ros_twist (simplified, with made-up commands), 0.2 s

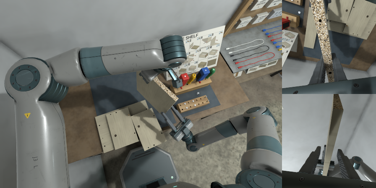R 406 -189 1094, 78 37 50, -43 90 0, 50. L 548 -123 1249, 26 12 -96, -42 91 0, 18. Base. Camera 284 -2 1810, 33 -11 -94, -31 -95 0

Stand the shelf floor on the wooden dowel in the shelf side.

right_twist: {linear: {x: -0.169, y: -0.070, z: -0.006}, angular: {x: -0.16, y: -0.04, z: -0.07}}
right_gripper: {position: 0.050}
left_twist: {linear: {x: -0.002, y: -0.001, z: 0.001}, angular: {x: 0.00, y: 0.00, z: 0.00}}
left_gripper: {position: 0.000}
cmd_vel: {linear: {x: 0.000, y: 0.000}, angular: {z: 0.00}}
